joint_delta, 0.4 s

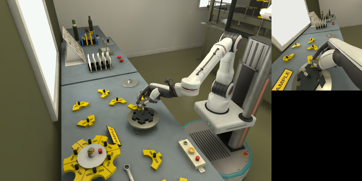R joints -31 8 104 -86 77 141, 687 121 87, 75 2 -66, 4 -100 1, 0, tips 32 52 177, 31 83 176, 8 57 91, -14 53 83, -30 53 77. Torso joints 277. Camera 894 895 700, -19 -82 -55, -97 24 -3

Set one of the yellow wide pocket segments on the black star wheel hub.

R500500500500500500515t501488499i499511501m500500500r501500501l501500500
